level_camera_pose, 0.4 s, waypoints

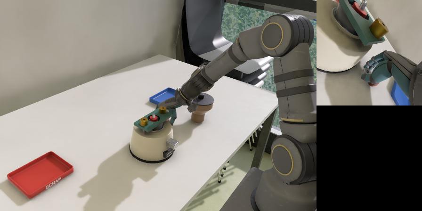R 56 562 841, 0 100 0, -96 0 29, 15, tips 12 24 104, 20 50 106, 6 54 105. Base. Camera 1334, 3 50 87, 100 -6 0
R514641460500600500404500529015t500500500i500500500m500500500 B500500500

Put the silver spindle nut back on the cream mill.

R514626460500600500400500492001t502513496i499492498m500495498
